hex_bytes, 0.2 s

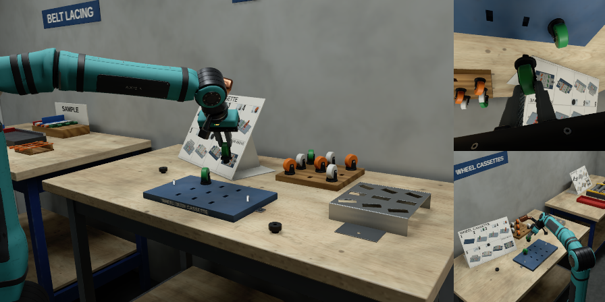R -16 261 1233, 15 79 60, -97 0 24, 17. Camera 420, -1 23 97, 100 4 0

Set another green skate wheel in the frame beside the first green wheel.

8D8A21788800800800FEE
